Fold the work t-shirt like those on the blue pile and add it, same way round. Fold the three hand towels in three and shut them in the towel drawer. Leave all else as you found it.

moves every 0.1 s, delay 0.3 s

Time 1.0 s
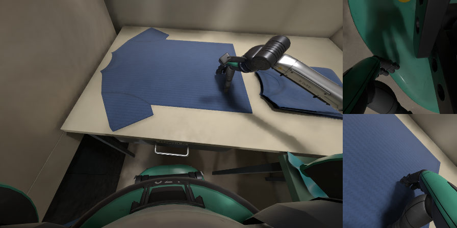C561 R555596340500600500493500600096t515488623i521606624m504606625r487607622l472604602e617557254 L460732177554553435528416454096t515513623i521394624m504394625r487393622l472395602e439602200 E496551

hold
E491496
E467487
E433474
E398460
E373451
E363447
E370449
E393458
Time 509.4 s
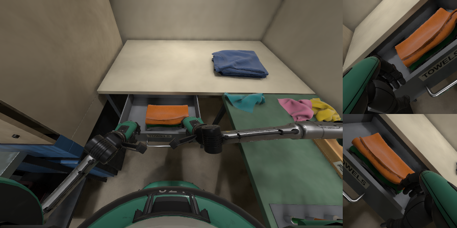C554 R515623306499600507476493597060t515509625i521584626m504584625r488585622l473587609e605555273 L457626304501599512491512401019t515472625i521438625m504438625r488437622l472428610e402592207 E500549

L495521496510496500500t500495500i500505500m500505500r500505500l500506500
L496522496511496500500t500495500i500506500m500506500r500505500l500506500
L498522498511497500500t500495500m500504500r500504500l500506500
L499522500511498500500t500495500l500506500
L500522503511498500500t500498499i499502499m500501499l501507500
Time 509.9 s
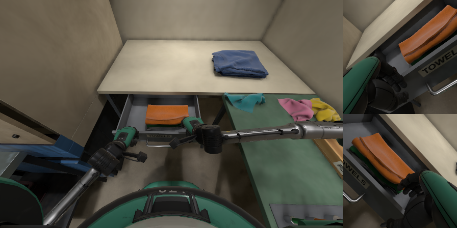C554 R515623306499600507476493597060t515509625i521584626m504584625r488585622l473587609e605555273 L455633302501597523497523403004t515465625i521445626m504446626r488445622l472436610e405590197 E500549

L500522505511499500500t501490496i499506497m500503498
L500518506509500500500t502481492i499511495m501505497e528506491
L500514506507500500500t502479492i499511496e523505495
L500508508505500500500t501490497i499507498m500501500
L500503511503500500500t500499500i499503499m500499501
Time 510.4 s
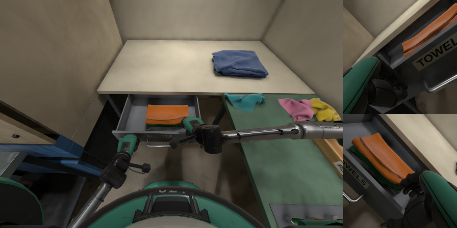C554 R515623306499600507476493597060t515509625i521584626m504584625r488585622l473587609e605555273 L454644304500591542500542409000t515459624i521449625m504450625r488449622l473446610e419591186 E500549

L500500516503500500500t500500499
L500500522503500500500t500499499i500502499m500499500
L500500526503500500500i500502499
L500500528503500500500
L500500528504500500500e500512522
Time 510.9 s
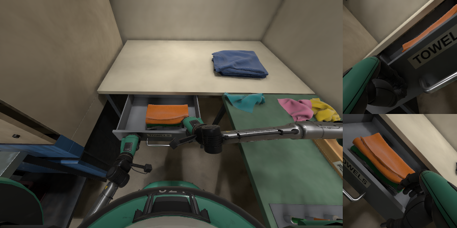C554 R515623306499600507476493597060t515509625i521584626m504584625r488585622l473587609e605555274 L454648309500587550500550413000t515459624i521449626m504452625r488449622l473447610e426595188 E500549

L499499527504500500500
L499499526504500500500
L499499527503500500500t500497499e501509522
L500500527503500500500i500503499e496508525
L500500527503500500500e494507526
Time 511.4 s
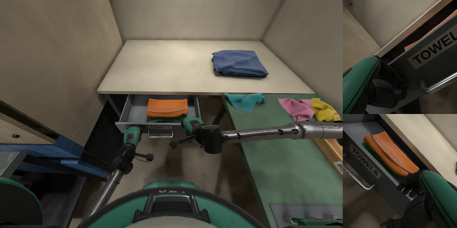C554 R515623306499600507476493597060t515509625i521584626m504584625r488585622l473587609e605555273 L455648322500583555500555417000t515459624i521449625m504452624r488449622l473447610e429600197 E500549

L499500527504500500500e496506525
L499500527504500500500e500506524
L499500527503500500500e503505524
L500499527503500500500e502504524
L499500527504500500500e500503525
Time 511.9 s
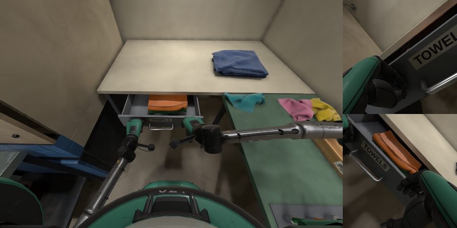C554 R515623306499600507476493597060t515509625i521584626m504584625r488585622l473587609e605555273 L455648335500579561500561421000t515459624i522449625m504453624r488449622l473447610e429604208 E500549

L499500527504500500500e497503526
L499499527504500500500e495501528
L499499528504500500500e496500528
L499499528504500500500e498499528
L499499527504499500500
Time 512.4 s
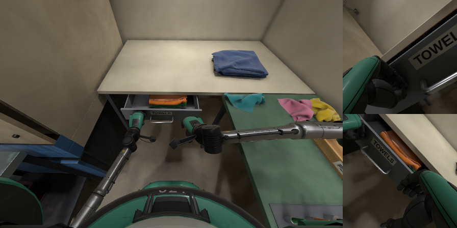C554 R515623306499600507476493597060t515509625i521584626m504584625r488585622l473587609e605555273 L455649348500575566500566425000t515459624i522449625m504453623r488449622l473447610e430607220 E500549

L499499527504499500500
L499499527504500500500
L498499528504500500500
L498499528503500500500
L498499524503500500500
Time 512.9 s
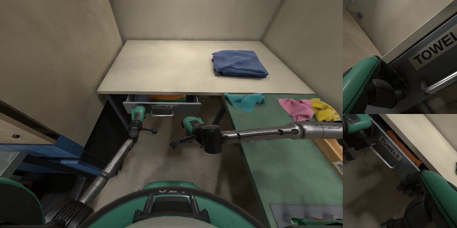C554 R515623306499600507476493597060t515509625i521584626m504584625r488585622l473587609e605555273 L455649361500571571500571429000t515459624i522449625m504454623r488449622l473447610e429606234 E500549

L499499519503500500500
L499499512
hold
hold
hold
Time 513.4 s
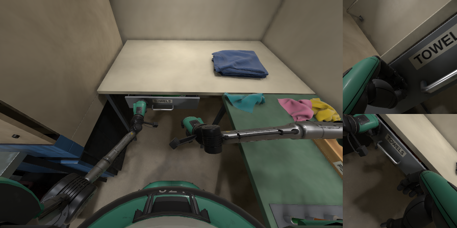C554 R515623306499600507476493597060t515509625i521584626m504584625r488585622l473587609e605555273 L455649373500566575499575434000t515459624i522450625m504453624r488449622l473447610e427603248 E500549

hold
L499498503
L499498506
L499498508
L499499509
L499499509
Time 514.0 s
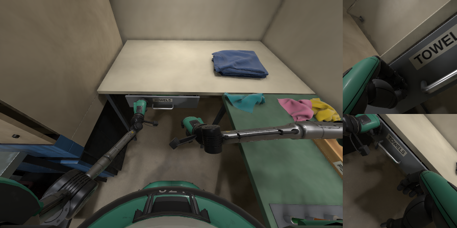C554 R515623306499600507476493597060t515509625i521584626m504584625r488585622l473587609e605555273 L455649374500566575499575434000t515460624i521450625m504453624r488449622l473447610e428602249 E500549

L499499508
L499498507
L498498505
L498499504
L499499502
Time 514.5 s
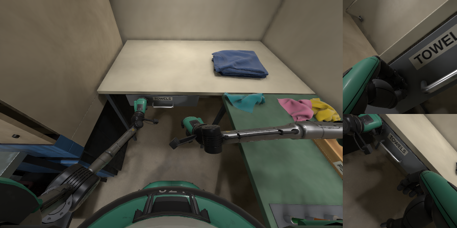C554 R515623306499600507476493597060t515509625i521584626m504584625r488585622l473587609e605555273 L455649378500566575499575434000t515460624i522450625m504453624r488449622l473447610e428601253 E500549

hold
hold
L499499503
L499499504
L499499505
hold
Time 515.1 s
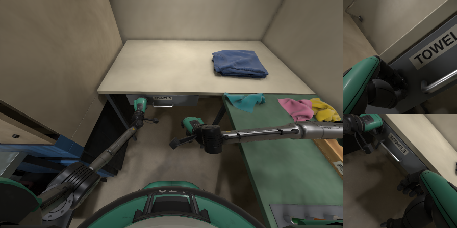C554 R515623306499600507476493597060t515509625i521584626m504584625r488585622l473587609e605555273 L455649379500566575499575434000t515459624i522450625m504453624r488449622l473447610e429601254 E500549

L499499503
hold
L499499502t500497499
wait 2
L499499503
L499499504
L499499504
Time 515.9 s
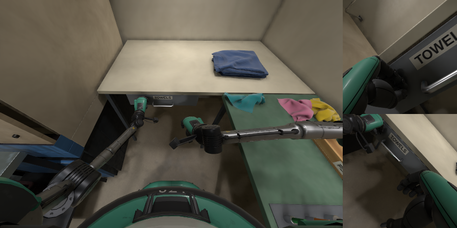C554 R515623306499600507476493597060t515509625i521584626m504584625r488585622l473587609e605555273 L455649380500566575500575434000t515460624i522450625m504453624r488449622l473447610e429600256 E500549

L499499504
Li500501500
hold
hold
Rt500498500i500502500m500502500r500502500l500502500 L499499499
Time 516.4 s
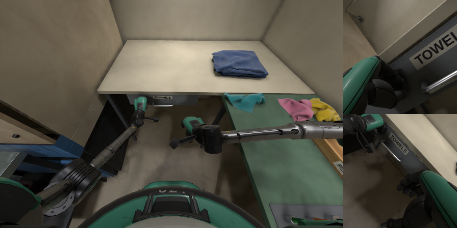C554 R515623306499600507476493597060t515509625i521584626m504584625r488585622l473587609e605555274 L455649381500566575499575434000t515460624i521450625m504454623r488449622l473447610e429600257 E500549

L499499494499500499500
R501499500t500496500i500504500m500504500r500504500l500503499 L499498487498500499500
R502498500 L499498481498500500500
R503498499t500496500i500504500m500504500r500504500l500503499 L499496478498500500500t500500499i500499499m500498500r500498500l499498500
R503498499t500497500r500503500l499505498 L500496479498500500500t500502500i500495501m500496501r500497500l499497500e505510472
R502498500t500496500i500503500m500503500r500503500l499506498 L500496480497500500500t500509500i501490500m500489501r500493499l498490500e509509471
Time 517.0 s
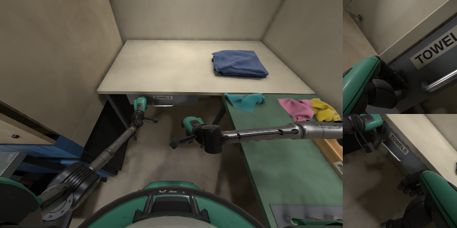C554 R515623306499600507476493597065t515507625i521587626m504587625r488587622l473589609e606555273 L455649378501567574500574433000t515459624i522449626m504451624r488449622l473447610e428601252 E500549

R502498501501500500500t500496500i500503500m500503500r500503500 L500496480496500501500t500504501i499495500m500494501r500495500l500495500e506507473
R503498501i500504500m500504500r500503500l499505498 L499494480495501501500t500508500i499493499m500491500r500492500l501494499e498504476
R503499500502501501500t500497500i500504500m500504500r500504500 L499493480494502500500t500503501i499497500m500497500r500495500e490501480
R503498501t500497500m500503500l500503499 L499491481494503500500t500508500i500492500m500492500r500491500l500492500e478497486
R504498501502500500500t500496500i500503500m500503500r500504500l500504498 L501491481493503500500t500502500i500497500m500497500r500497500l500496500e469493492
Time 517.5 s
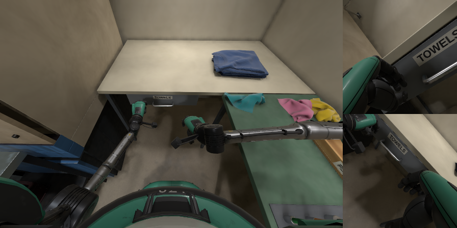C554 R516622306499600507476493597075t515502625i521592626m504592625r488592622l473593608e607554272 L454647367500571571500571429008t515465624i522442626m504443625r488443621l471439610e430606239 E500549

R504498503502500500500i500503500m500503500 L502492481493502501500t500506500i500493500m500493500r500493500l500492500e466490495
R504499503t501497500i499503500m500504500r500504500l500503498 L502492481493502500500t500502500i500498500m500498500r500498500l500498500
R504499503502501501500t501497500i499503500l500502499 L501491482493502500500t500507500i500493500m500493500r500493500l500493500
R504498503t500497500i500503500m500503500r500504500l500502499 L501490482493503500500t500502500i500498500m500498500r500498500l500498500
R504497503502500500500t500498500m500503500 L502489483493503500500t501507500i500494500m500493500r500493500l500494500
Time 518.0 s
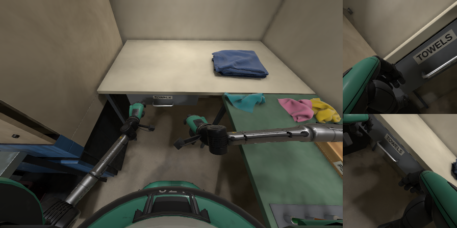C554 R518621307498599511477489597086t514496625i522598626m504597625r488598622l472598606e608554270 L455643357502578562496562422022t515472624i521435625m504435625r488435621l473432609e419604232 E500549

R505497504502500500500t500497499i500503499m500504500r500504500l500502499 L501488483493502500500t501502500i500498500m500498500r500498500l500498500
R505498504 L501488484494502501500t500507500i500493500m500493500r500493500l500493500
R505498504502501501500t500497499i500503499m500503500r500503500l500503499 L501488483494503501500t500502500i500498500m500498500r500498500l500498500
R505497504t500497499i500504499l500503499 L501487483494503500500t500507500i500493500m500494500r500494500l500494500
R505498503503501501500t500498500i500503499 L501487483494503500500t500502500i500498500m500498500r500498500l500498500
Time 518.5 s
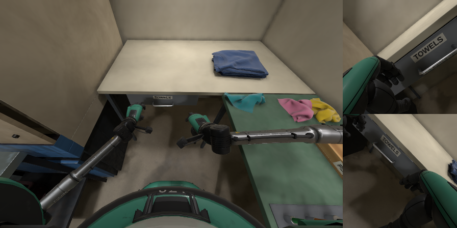C554 R520620309497599514478486596096t515492624i521602625m504602626r487603622l472601604e610553268 L455638347504585552493552415036t515479624i521428625m504427625r488427621l472425609e405597231 E500549

R505497504i500502500m500501500r500501500 L501487484494503501500t500507500i500493500m500493500r500493500l501495500
R505498504502500500500 L501486485495502501500t500502500i500499500m500498500r500498500l500498500
R505497505503500500500 L501485486495502501500t500507500i500494500m500494500r500494500l500494500
R505497505503501500500 L501485486495503501500t500502500i500498500m500499500r500499500l500498500
R506497504502501501500 L501484486495503501500t500507500i500493500m500494500r500493500l500494499
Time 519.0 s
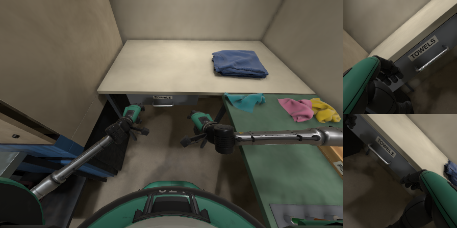C554 R523620311496598517479482596096t515488623i521605624m503605626r487606622l472604602e612552266 L456632338506590543488543411049t515485624i521421626m504421625r488420621l473419609e396590230 E500549

R506496505502501501500 L501483486495502501500t500502500i500498500m500498500r500498500l500498500
R506497505503500501500 L501483487495502501500t500507500i500494500m500493500r500493500l500494499
R505497506 L501484488495503501500t500502500i500498500m500498500r500498500l500498500
R505498505502500500500 L501487491496502500500t500507500i500493500m500493500r500493500l500495498
R503497504 L500490493497501500500t500511500i500490500m500490500r500490500l500492497
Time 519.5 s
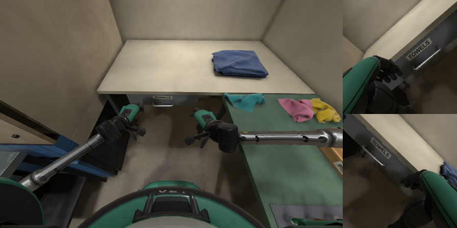C554 R526618314496598521480478596096t515488623i521604625m503606626r487607622l472604602e614551263 L456624330506594535484535408063t515492624i521414626m504414625r487413622l472411609e389584231 E500549

R502499501 Lt500515499i500488500m500485500r500485500l500489495e495493503
L500498499t500512498i500491499m500487499r500490500l500491496
Li500493499r500493500l499493496
Lm500497500
hold
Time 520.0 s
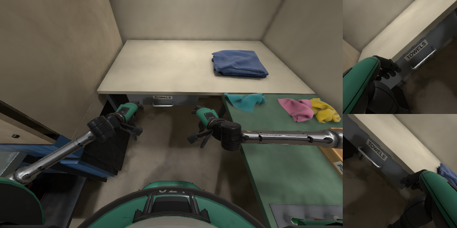C554 R528617316495597524480475595096t515488623i521604625m503606626r487607622l472604602e615551262 L457619326506596529481530406090t515506624i521401626m504401626r487400622l473403606e385579232 E500549

hold
hold
hold
hold
hold
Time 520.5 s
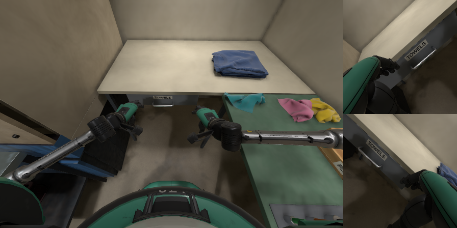C554 R528617316495597524480475595096t515488623i521604625m503606626r487607622l472604602e615551261 L457619326506596529481530406096t515512623i521394624m504394625r487393622l473399604e385579233 E500549

hold
hold
hold
hold
hold
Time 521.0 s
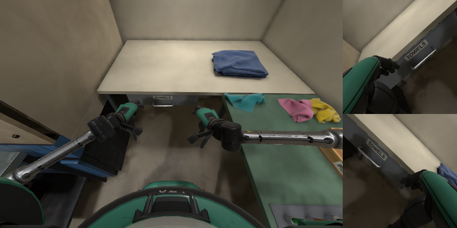C554 R528617316495597524480475595096t515488623i521604625m503606626r487607622l472604602e615551261 L457619326506596529481530406096t515512623i521394624m504394625r487393622l473399604e385579233 E500549

hold
hold
hold
hold
hold
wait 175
done
